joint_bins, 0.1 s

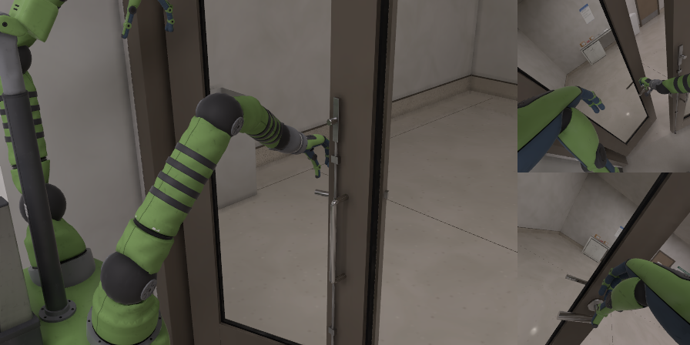R joints -19 36 -2 94 -111 26 105, 801 -92 1131, 41 0 -91, 91 0 41, 35, tips 15 20 147, 22 73 143, 6 67 142. L joints -27 0 21 64 -40 99 29, 405 178 1574, 0 0 -100, -100 0 0, 118, tips 15 27 141, 23 -110 144, 6 -110 144. Torso joints 515. Camera -440 -1309 1891, 58 71 -40, 76 -64 -3

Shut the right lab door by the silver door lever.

130 135 129 122 125 127 130 96 128 127 128 128 128 128 128 128 128 128 128 128 128 128 128 128 255 128 128 128 128 128 128 128 128 128 128
